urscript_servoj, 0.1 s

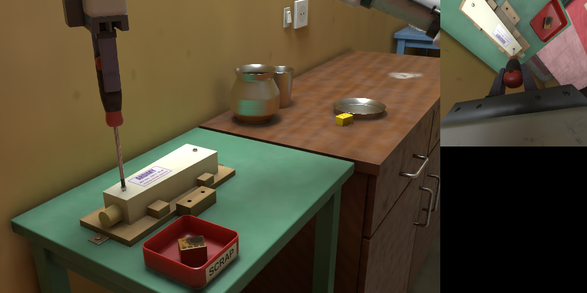R joints 2 112 -87 65 -71 101 6, 749 330 1013, 1 0 -100, -86 51 -1, 31. Torso joints 536. Base. Camera 243 770 1179, 54 -75 -39, -82 -57 -3
servoj([0.0334, 1.9570, -1.5241, 1.1408, -1.2425, 1.7660, 0.1093])
rq_move(183)
set_torso([0.536])
set_base([0.000, 0.000, 0.0000])

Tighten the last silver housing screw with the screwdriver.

servoj([0.0377, 1.9742, -1.5713, 1.1408, -1.1970, 1.7376, 0.6216])
rq_move(205)
